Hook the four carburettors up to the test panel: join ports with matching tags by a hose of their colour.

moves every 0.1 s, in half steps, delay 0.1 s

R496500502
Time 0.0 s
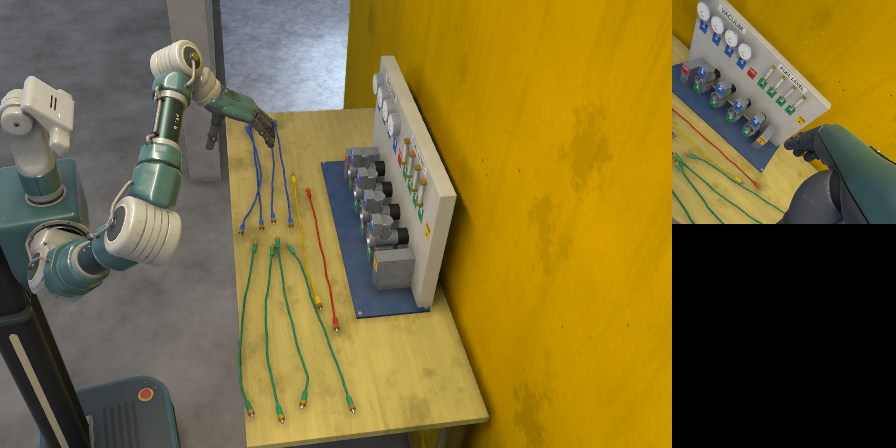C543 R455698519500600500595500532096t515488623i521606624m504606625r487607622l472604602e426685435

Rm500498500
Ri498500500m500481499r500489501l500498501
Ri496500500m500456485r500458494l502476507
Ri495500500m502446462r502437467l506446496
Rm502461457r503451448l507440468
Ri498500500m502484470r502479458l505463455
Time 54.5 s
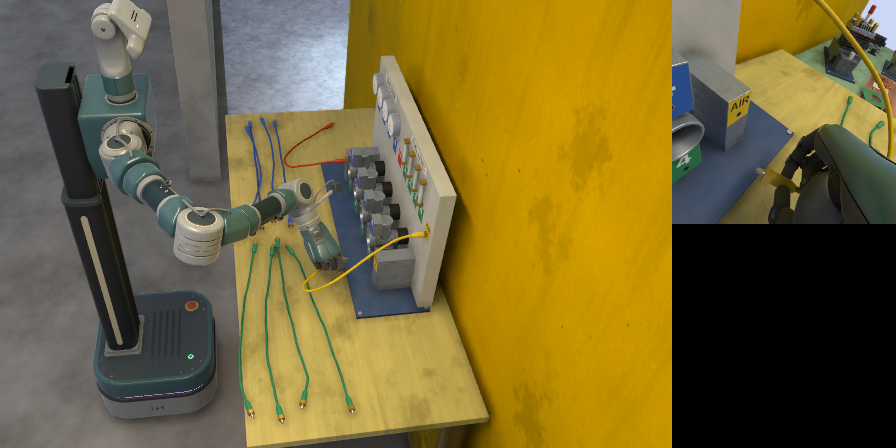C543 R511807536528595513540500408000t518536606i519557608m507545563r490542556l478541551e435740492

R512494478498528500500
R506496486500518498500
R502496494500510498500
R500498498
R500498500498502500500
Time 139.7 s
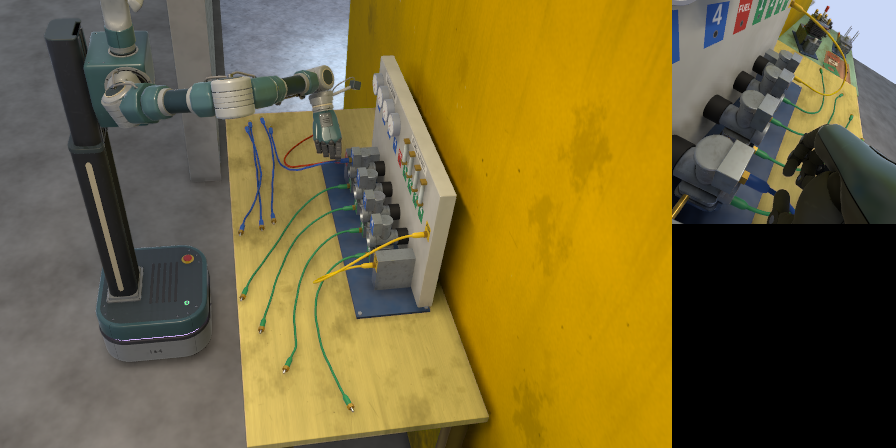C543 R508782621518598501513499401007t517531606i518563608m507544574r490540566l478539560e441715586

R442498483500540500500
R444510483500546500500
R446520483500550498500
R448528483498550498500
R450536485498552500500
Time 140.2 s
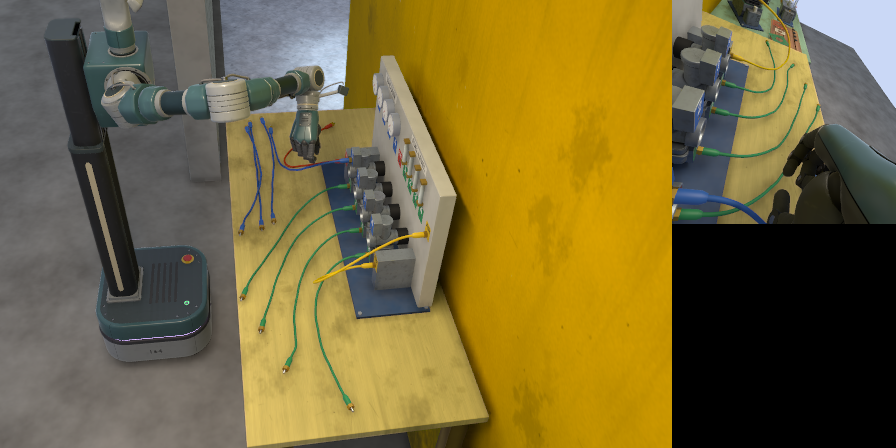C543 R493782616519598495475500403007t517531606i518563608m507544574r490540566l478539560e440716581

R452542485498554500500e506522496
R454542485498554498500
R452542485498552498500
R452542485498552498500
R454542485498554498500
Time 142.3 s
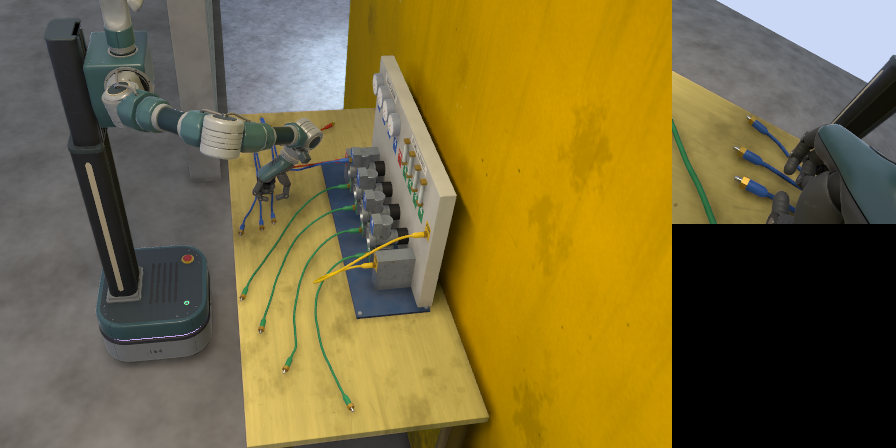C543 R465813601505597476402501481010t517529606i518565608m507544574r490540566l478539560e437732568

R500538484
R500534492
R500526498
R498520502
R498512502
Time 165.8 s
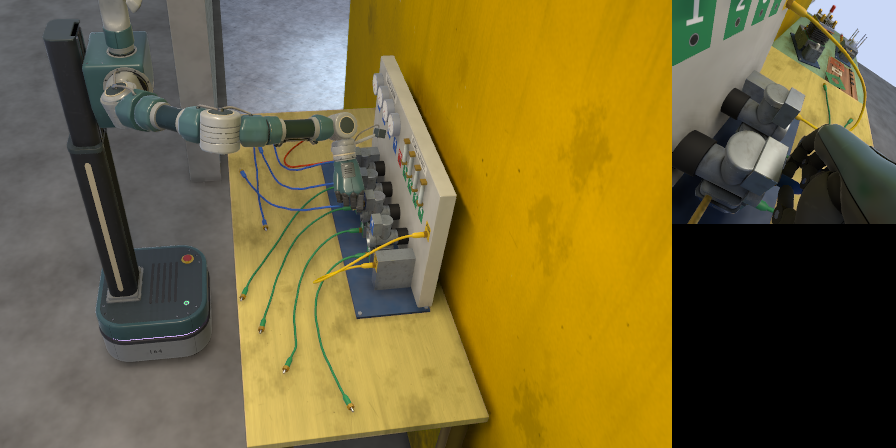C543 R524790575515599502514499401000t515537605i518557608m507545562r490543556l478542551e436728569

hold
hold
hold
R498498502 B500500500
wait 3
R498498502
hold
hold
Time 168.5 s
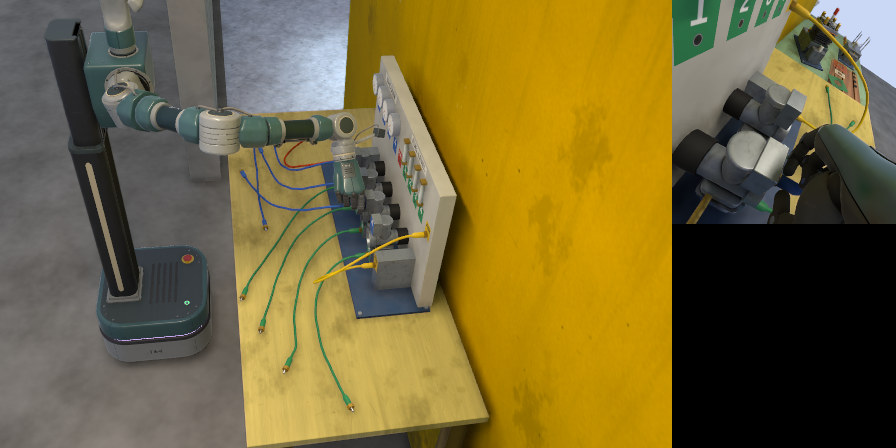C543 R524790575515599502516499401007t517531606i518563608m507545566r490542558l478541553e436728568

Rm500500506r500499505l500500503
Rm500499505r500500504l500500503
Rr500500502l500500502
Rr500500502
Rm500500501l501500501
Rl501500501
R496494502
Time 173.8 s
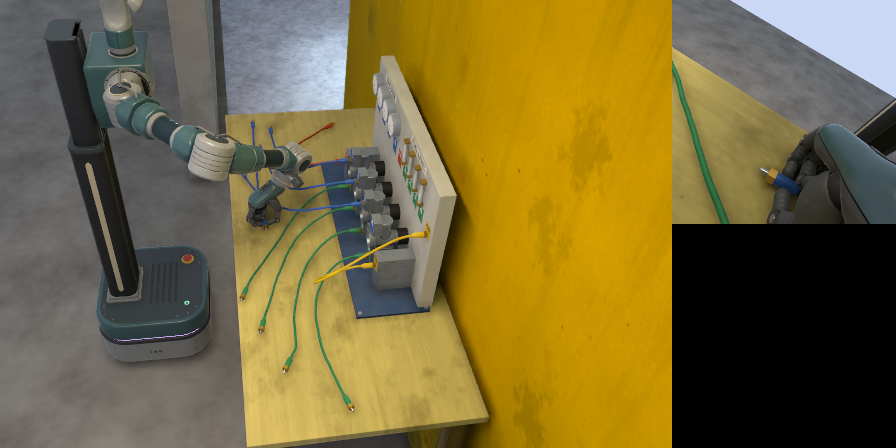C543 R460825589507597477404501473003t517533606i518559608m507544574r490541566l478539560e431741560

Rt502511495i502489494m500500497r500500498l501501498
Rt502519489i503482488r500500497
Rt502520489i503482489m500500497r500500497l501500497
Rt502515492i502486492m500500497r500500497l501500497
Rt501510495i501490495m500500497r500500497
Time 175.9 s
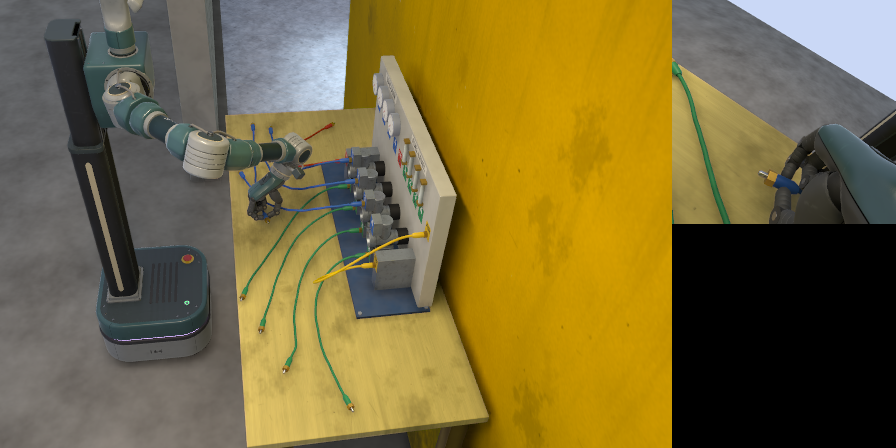C543 R461815586509597477405501468001t517534606i519556608m507545563r490542556l478541551e428737556

R528488408498464498500e467492469
R532492407496460498500t502513493i502488493m500500499r500501499
R536490413498456498500t503515492i503486491
R539488419498456498500t503517491i502484490
R543484429498456496500t504519489i501483488
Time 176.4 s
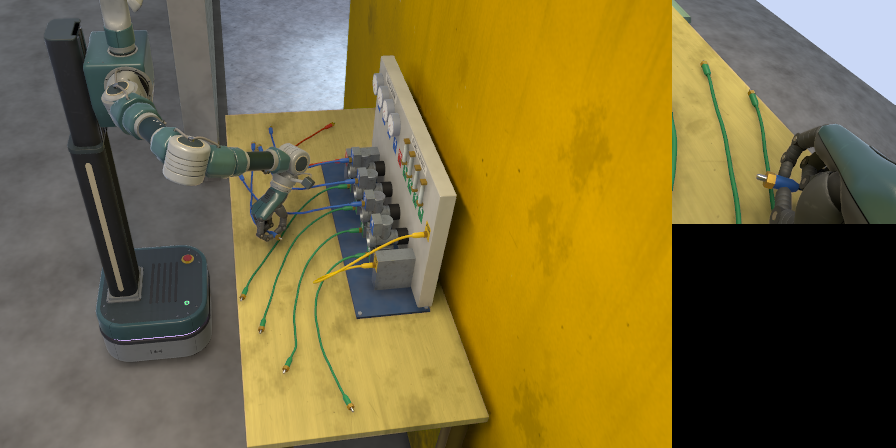C543 R469811562517597481421501438001t516535606i522556608m507545563r490542556l478541551e418735547

R545482439496456496500t504521487i503481487
R549478449496456496500t504522486i504480486
R553476459498456496500
R555472469498456496500
R558470479498456496500e488512492
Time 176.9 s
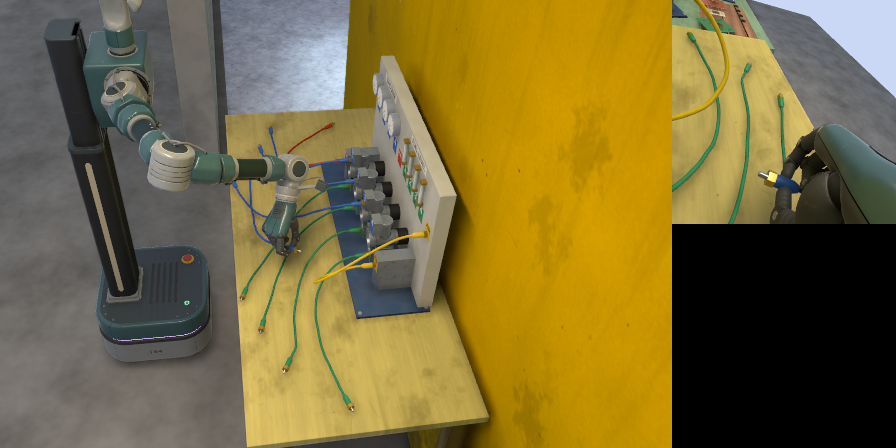C543 R482806546525596488452502412000t516535606i519556607m507545562r490543556l478541551e411735542

R560466489498456496500e496516496
R560464497498456496500e502506500
R564460509498456496500e510492506
R568460519498458498500
R568464523498462498500
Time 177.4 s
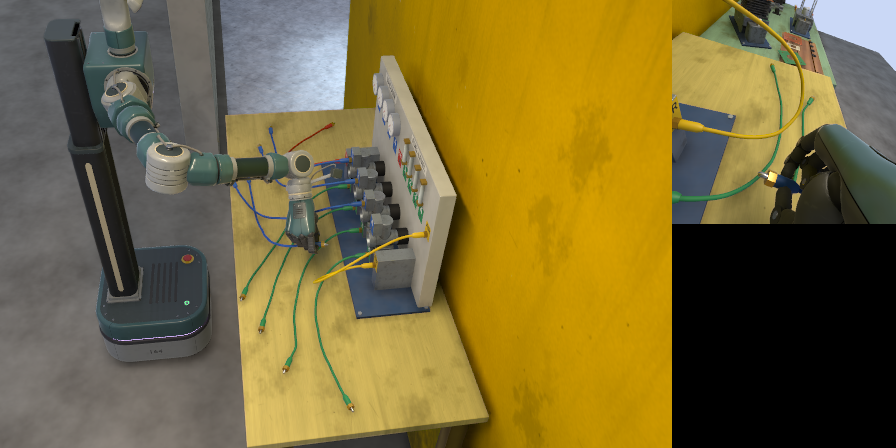C543 R499797544530595498492501400000t516535606i519556607m507545562r490543556l478541551e410735542

R566468525498470500500
R556476521498480500500
R546486517500488502500t504520488i503482488r500501500
R530492509t504516492i503485491m500501499r500501499l500501499
R516496506t503511494i501489494
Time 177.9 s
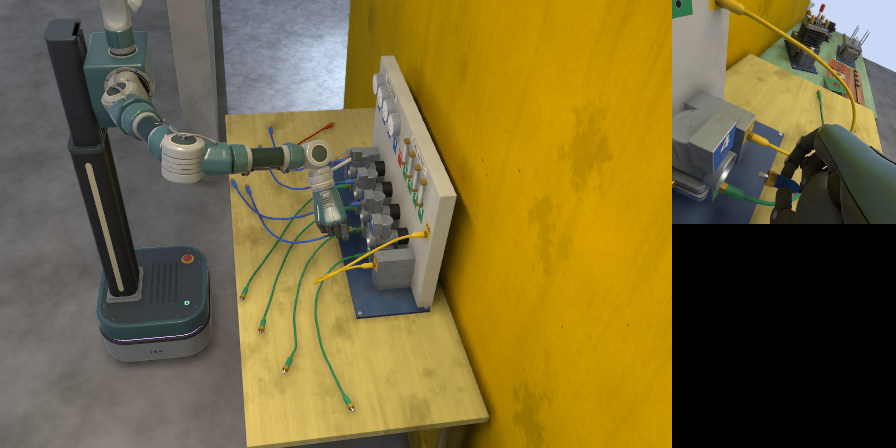C543 R516791549529596504516500401000t516535606i519556607m507545562r490543556l478541551e418732548

R504498504500500500500t503510495i502490495
hold
R498496500m500500501
hold
R498498502
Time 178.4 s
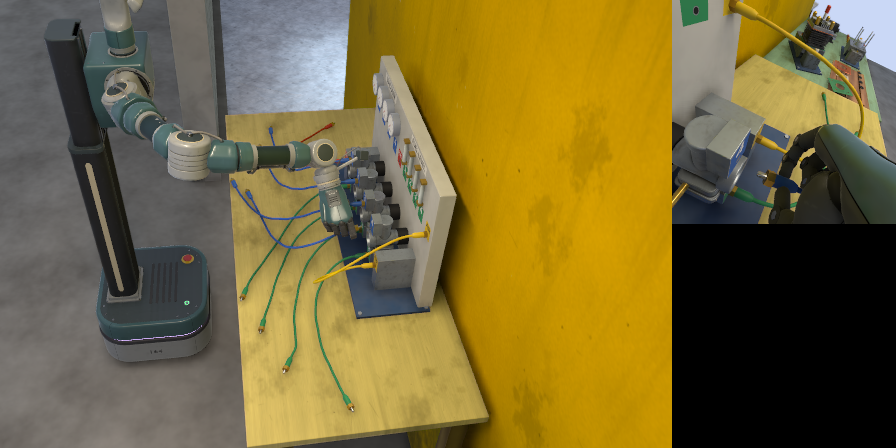C543 R519790550528596505517500401001t517534606i521556608m507546562r490543555l478542550e420732550

hold
hold
R504496502498506506500
R510494502496510514500
R518494504496512518500
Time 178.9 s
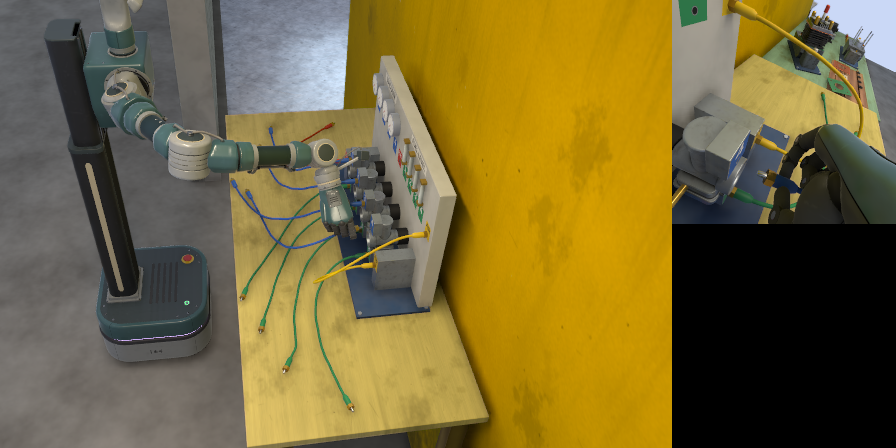C543 R519790549527596504515500401001t518534606i521556608m507546562r490543555l478542550e422732551

R520494504498514516500
R520496504498510510500
R516496504
R512498504
R512498506
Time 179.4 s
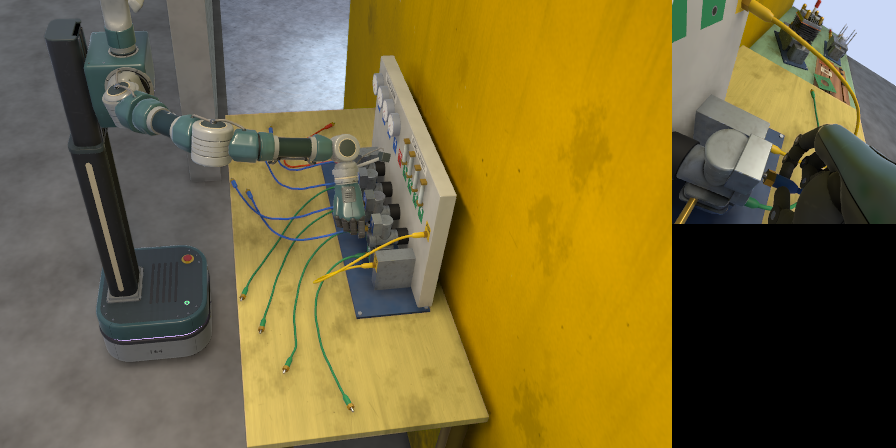C543 R524790550516599500506499400001t518534606i521556608m507546562r490543555l478542550e432731562

R512498508500502500500t503512494i500488493r500500501
R510498508t504514493i501486491
Rt504516491i500485489
Rt505518490i501483488
Rt506520489i503482487
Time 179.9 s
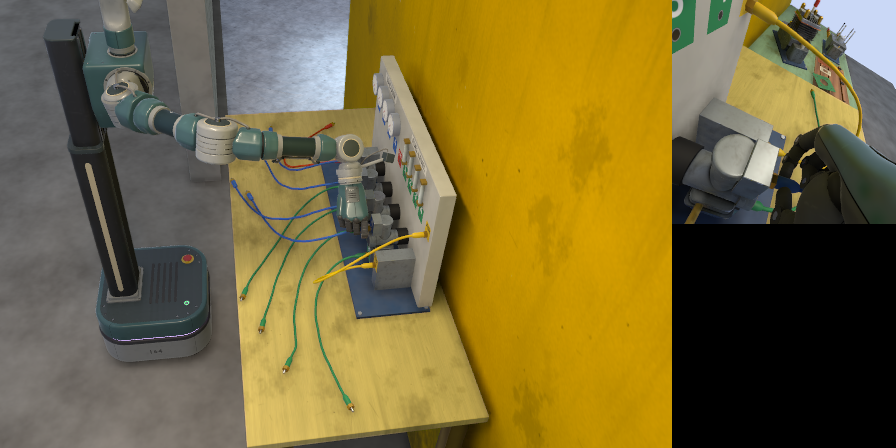C543 R526790550515599500504499400001t516535606i520556608m507546562r490543556l478542550e434732565

Rt506522487i504480486
hold
R506498506
R510498510500502498500
hold
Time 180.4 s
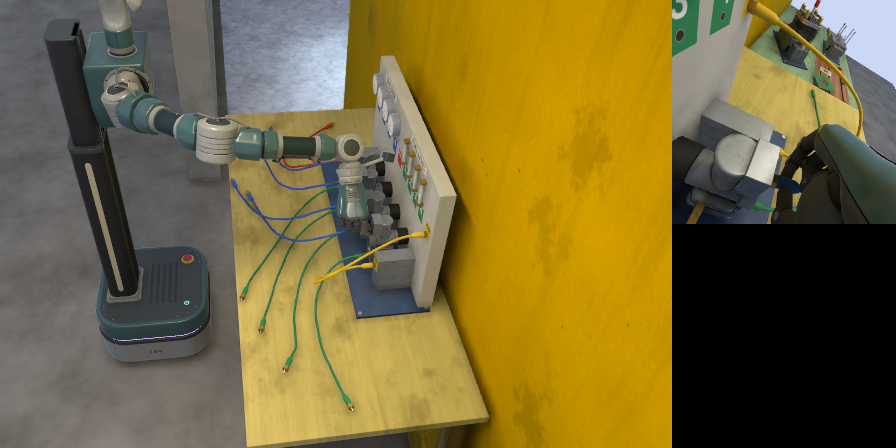C543 R526790551516599500505499400000t515535605i519556608m507546562r490543556l478542550e435732565

hold
hold
R506496506
hold
R502496504500496500500
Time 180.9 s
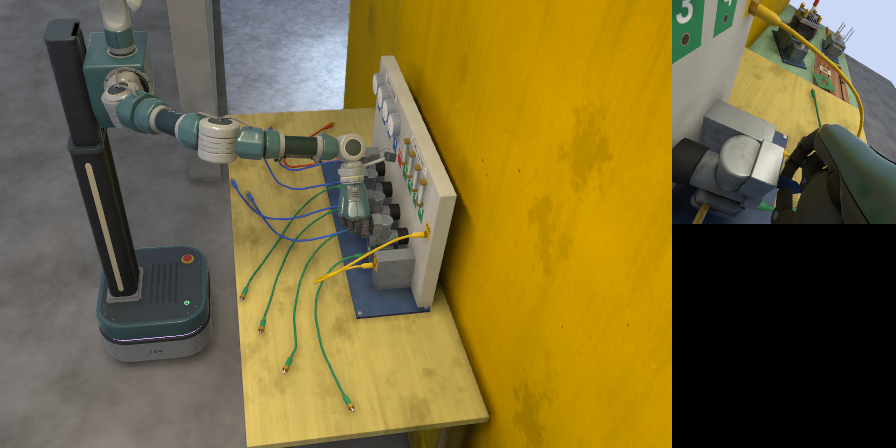C543 R527790551516599500503499400000t515535605i519556608m507546562r490543556l478542550e436732566

R498496500500494500500
R496496500
hold
R498496502500498500500
hold
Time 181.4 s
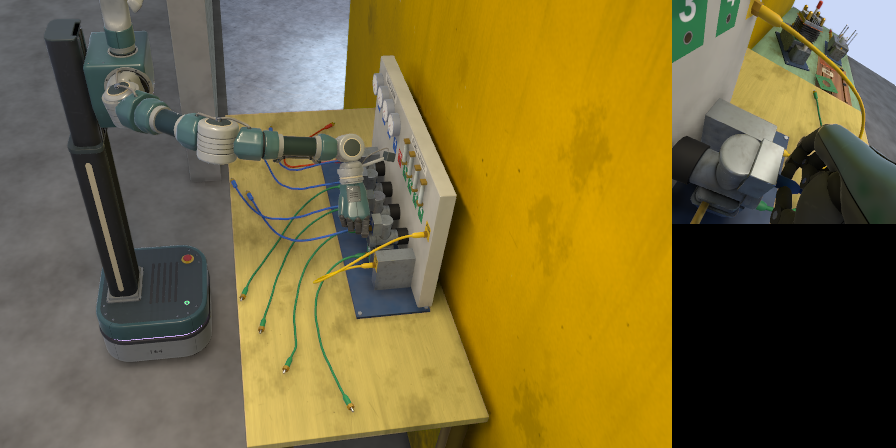C543 R527790551516599500506499400000t516535606i519556608m507546562r490543556l478542550e435732565

R496498502500500500500
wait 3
Rt505518490i504482488
R498496500t502508497i501492496
Rt500499500i500499500
Ri500501500
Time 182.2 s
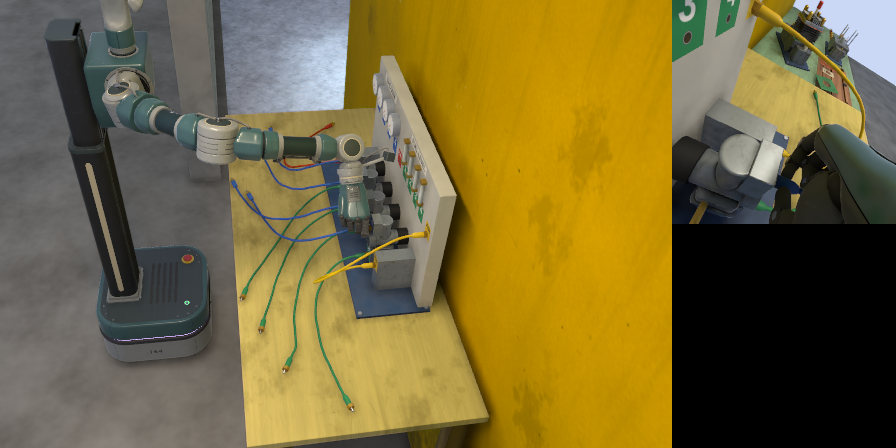C543 R527789551516599500506499400002t516534606i518556608m507546562r490543556l478542550e434732565

R498498500t500499499i500502499
Rt500498499i500502499
Rt501496500i500503499
Ri500503500
Rt501498499
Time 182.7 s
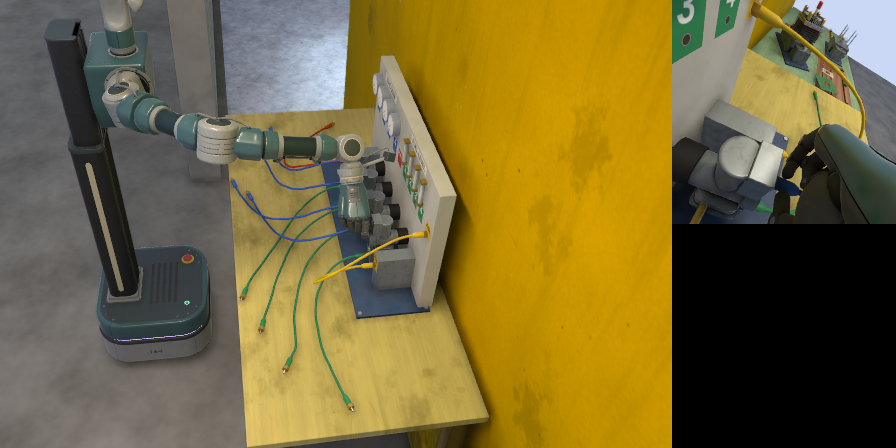C543 R527789550516599500506499400008t517530606i518560607m507546562r490543556l478542550e434732565

Rt500500499
R498498504t500502500i500502500m500499505r500498503l500500503
Rm500499506r500499503l500499504
Ri499501500m500500506r500498506l501497506
Rm500499505r500499505l501499503
Rm500499504r500499505
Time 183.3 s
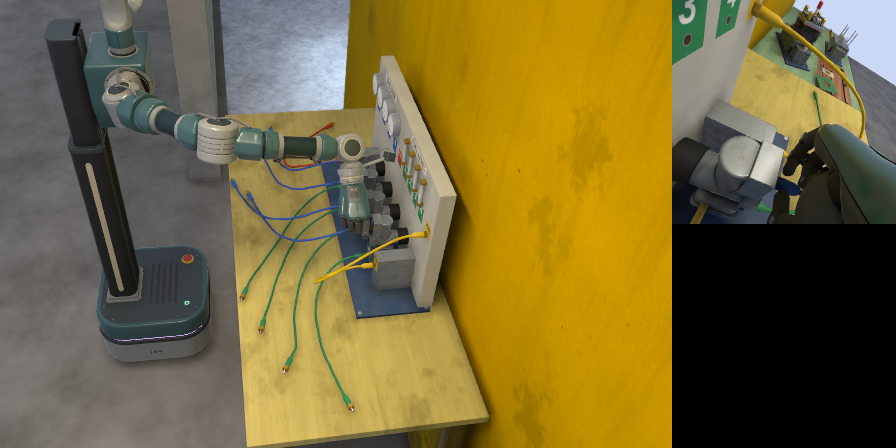C543 R527789551516599500506499400008t517531606i518563608m507545568r490542560l478541555e434732565

Rr500500502l500500502
Rr500500501l500499501
R496498502
Rl501499501
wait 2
R496492502
R492486502
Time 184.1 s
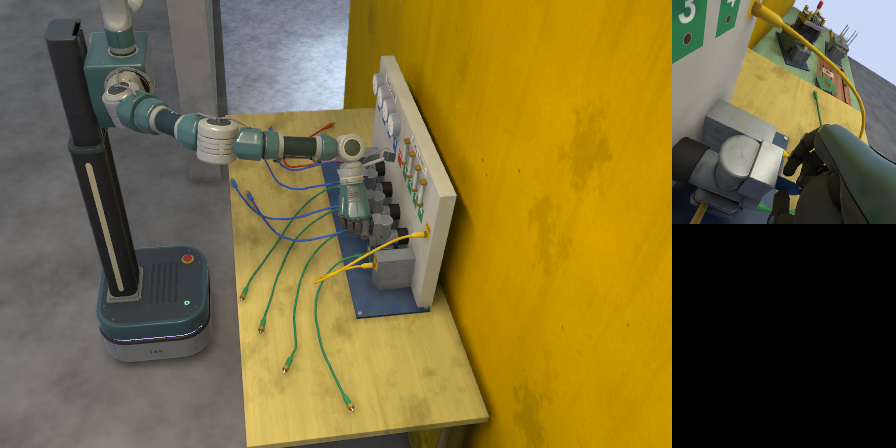C543 R527789551516599500506499400007t517531606i518563608m507544572r490541564l479539558e434732565

R484476502
R474468502m500500501r500500501l500500501
R458464503500494498500m499500502
R442468511500488498500r500500501l500500501
R430476525500478498500m500500501
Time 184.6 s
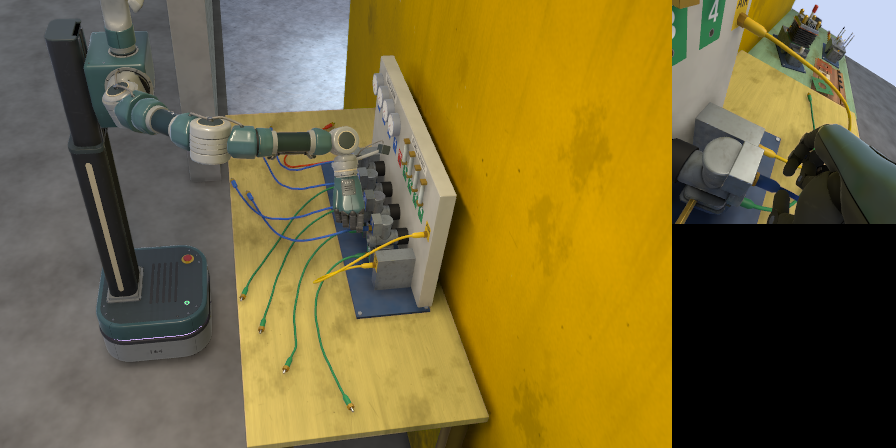C543 R522783551516599500508499400007t517531606i518563608m506544573r490541565l479539559e429729559

R423488541500468496500r500500501
R421500557502458496500
R423510567504452494500
R423518571504450494500
R423522573504448496500
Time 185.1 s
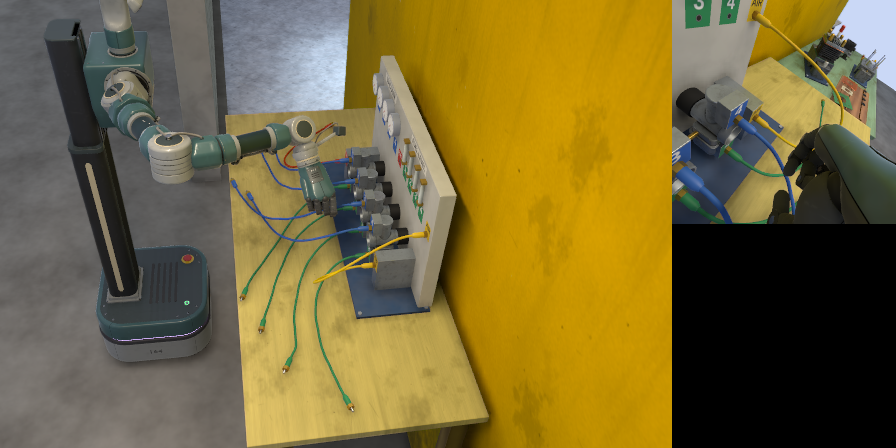C543 R503781562520598507538499408007t517531606i518563608m507543574r490541566l479539559e409731542

R423526571504448496500
R423528571506448496500
R423530571506448496500
R423532569506448496500
R423532569506448496500
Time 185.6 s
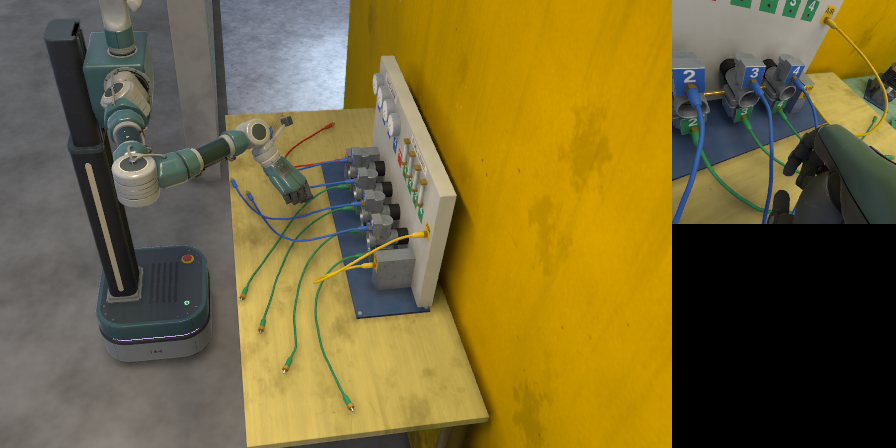C543 R482789582518597519577499436007t517531606i518563608m507543574r490541566l479539559e391741533

R423534569508448498500
R425534571508448498500
R427534569508448498500e446526495
R427532569508448500500e454524495
R427532569508448500500e466516499
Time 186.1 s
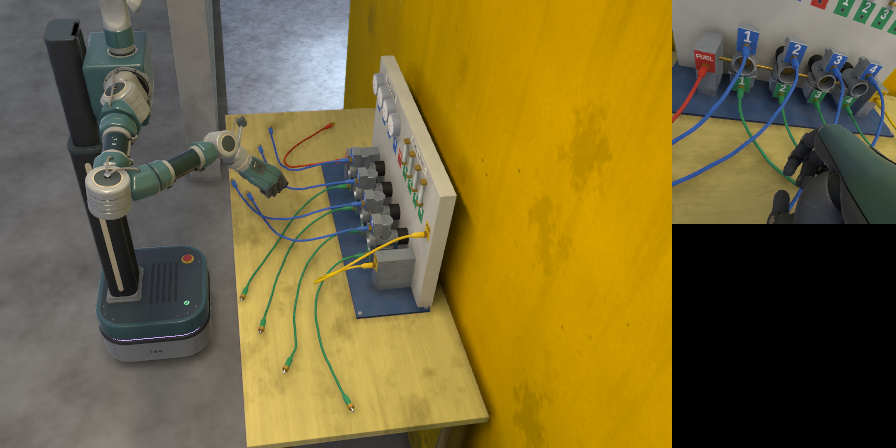C543 R462798600508595531598499479007t517531606i518563608m507543574r490541566l479539559e375748530

R429534569508448500500
R431532567508448502500
R437530563506452502500
R445526555506460502500
R457518541504472502500
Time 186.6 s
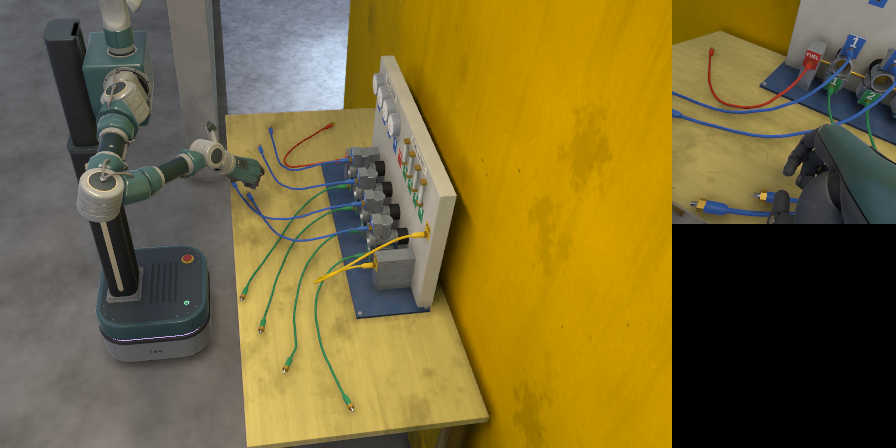C543 R442807619490593536596499527007t517531606i518563608m507543574r490541566l479539559e372748530

R470512525502482502500
R484506514
R494502506502498500500
hold
hold
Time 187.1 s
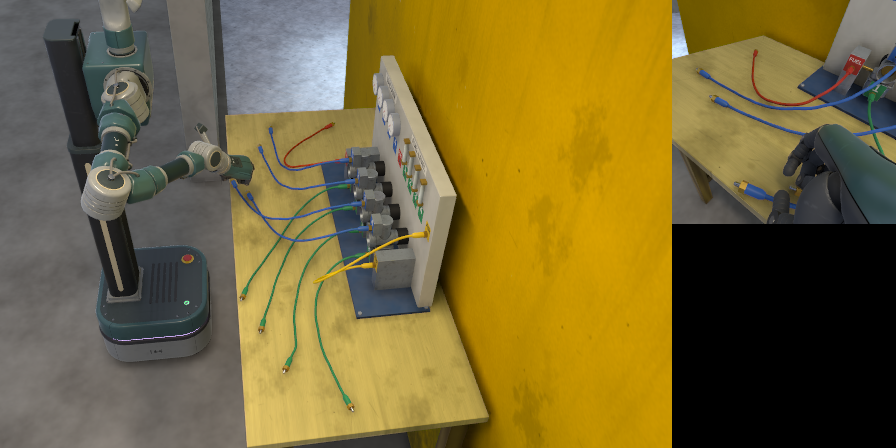C543 R435810625484592537591499541007t517531606i518563608m507543574r490541566l479539559e375747530

hold
hold
R500500502
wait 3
R494512514498498500500
R490526526498496500500
R487542532
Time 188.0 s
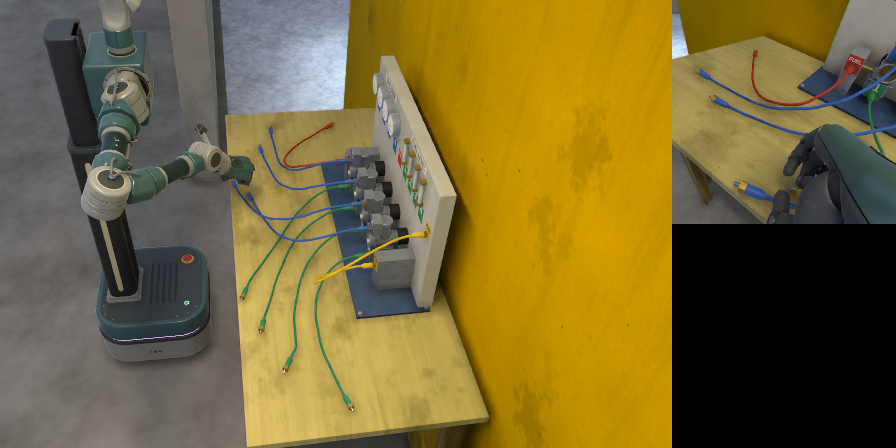C543 R435811625484592536591500542007t517531606i518563608m507543574r490541566l479539559e376747530

R487552532500498502500
R488548524e546502513
R494540512500498500500
R496528504
R498516502
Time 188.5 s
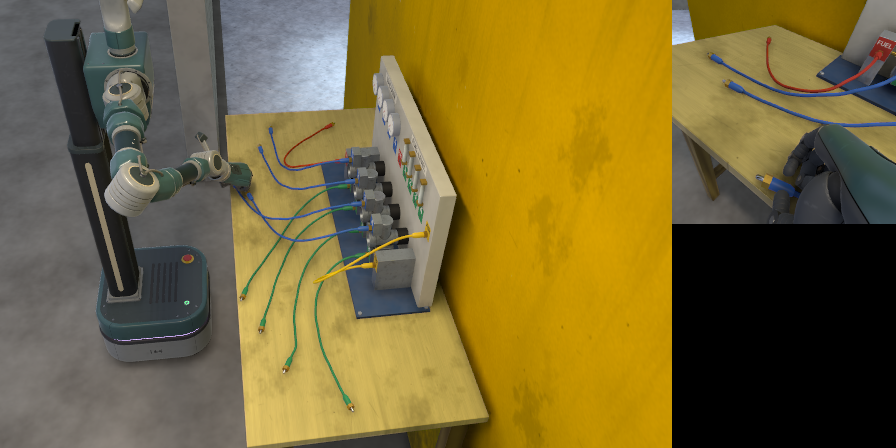C543 R433823631482592536590501544007t517531606i518563608m507543574r490541566l479539559e390746533

R498508502
R498510502l500500501
hold
Rt501505500i501495500
hold
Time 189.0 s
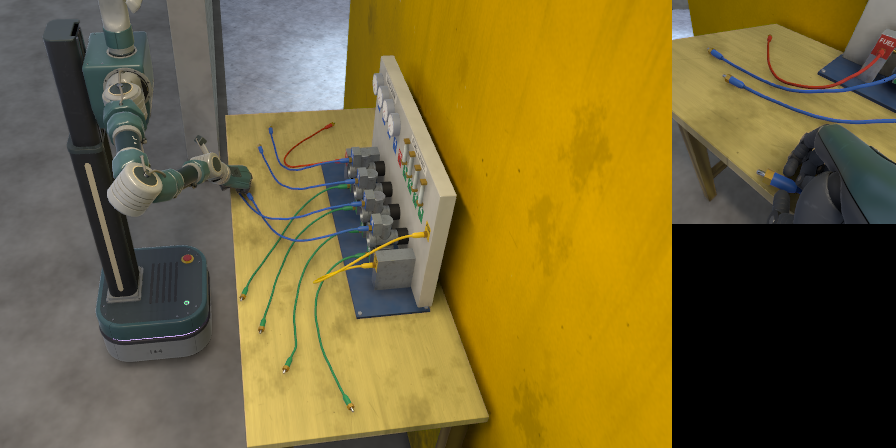C543 R433825631484592535590499544007t517531606i518563608m507543574r490540566l479539559e391747533

Rt500504500i500495500
Rt500498500i500499500
Rt500505496i501492495m500500499r500500498l500501499
Rt502514491i503485490m500500497r500500497l501500498
Rt503520488i504482487l501500497
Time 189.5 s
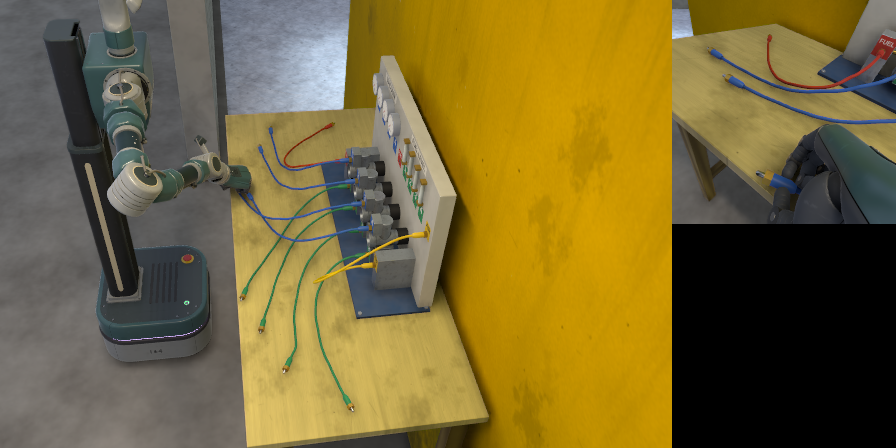C543 R433825631484592535590499544001t518534606i518558607m507543574r490541566l479539559e391747533

Rm500500497r500500497
Rt502520488i504480487m500500497r500500497l501500497
Ri504480487m500500497r500500497
Rm500500497r500500497l500500498
Rm500500497r500501497l500501498
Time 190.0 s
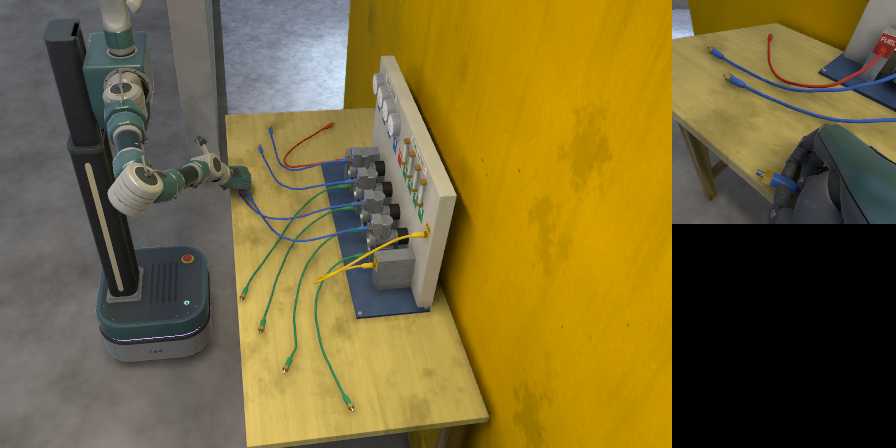C543 R433825632483592535590500544000t518535606i518557608m507544569r490540561l480539554e391747534

hold
Rm500500497r500501498l500501499
hold
R500502500
R502496500m500501499r499501499l500501499
